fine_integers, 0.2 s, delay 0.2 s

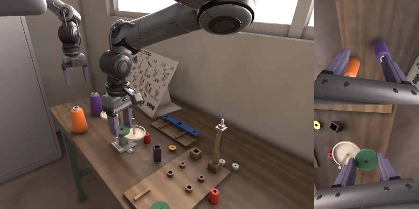R 235 -85 159, 0 0 -100, -95 -30 0, 51. L 243 360 184, -1 0 -100, 99 -13 -1, 76. Base. Camera -9 -592 528, 54 70 -46, 80 -61 1
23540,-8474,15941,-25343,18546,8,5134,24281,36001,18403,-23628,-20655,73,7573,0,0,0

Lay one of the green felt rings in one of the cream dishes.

25170,415,19858,-25350,18569,33,4135,24305,35985,18435,-23637,-20662,78,7573,2,1,-2
